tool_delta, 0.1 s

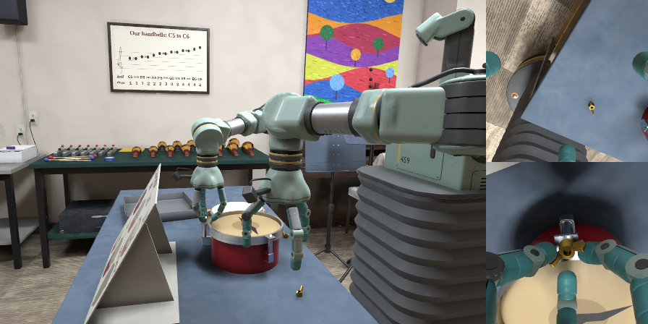R -98 331 937, 0 100 0, 58 0 81, 22, tips 0 -19 146, 16 10 147, -16 10 147. L 78 267 599, 0 100 0, -96 0 28, 119, tips 0 67 147, 59 -34 147, -59 -34 147. Base. Camera 462, 0 18 98, 100 -2 0

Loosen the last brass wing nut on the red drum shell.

R505504500500500418499t500501500i501497500m500500500 L500500500500500500501t500500500i500500500m500500500 B500500500
